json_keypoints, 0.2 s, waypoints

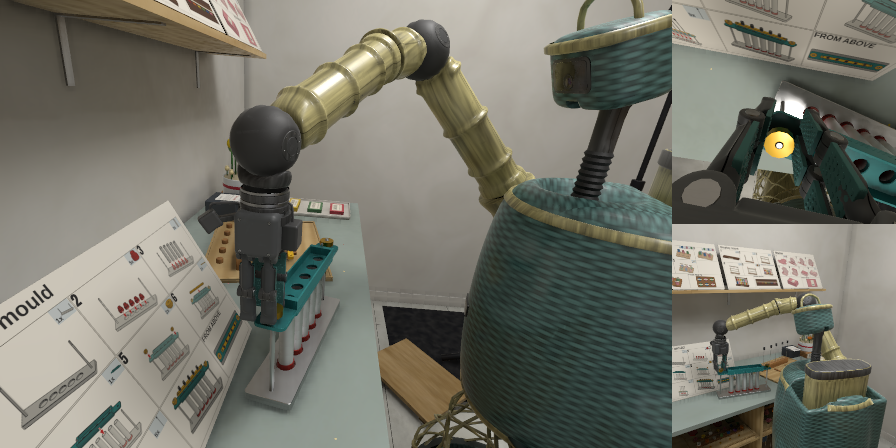R 508 344 176, 0 1 -100, 19 -98 -1, 29. Base. Camera 282 745 474, 28 -89 -35, -94 -33 8
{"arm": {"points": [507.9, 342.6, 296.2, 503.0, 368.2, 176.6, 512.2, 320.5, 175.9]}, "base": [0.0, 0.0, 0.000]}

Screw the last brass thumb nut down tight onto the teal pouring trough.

{"arm": {"points": [506.3, 343.4, 297.2, 502.9, 365.5, 177.3, 509.9, 322.8, 177.1]}, "base": [0.0, 0.1, 0.000]}
